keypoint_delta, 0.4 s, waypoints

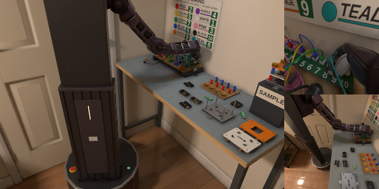R 343 581 1420, -31 83 47, 82 -2 57, 3, tips 16 28 90, 16 49 92, 6 38 53, -8 37 46, -18 35 42. Base. Camera 1446, 0 53 85, 100 -1 0

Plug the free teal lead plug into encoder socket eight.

R500501500496500497503499503t499498500i499505499m500499509r500498506l501498507 B500500500
